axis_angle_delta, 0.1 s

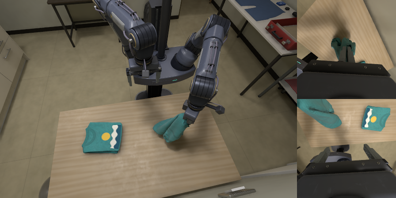R 398 -202 458, 0 0 -100, 0 -100 0, 110. L 575 -20 349, 12 2 -99, 73 -68 7, 4. Base. Camera 803 -265 969, -51 11 -85, 19 98 1

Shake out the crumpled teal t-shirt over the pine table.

right position: 0.0 0.0 0.0; rotation: -0.57 -0.82 -0.03 0.1
left position: -0.8 0.7 4.2; rotation: 0.18 -0.64 -0.75 8.0; gripper: 0.5
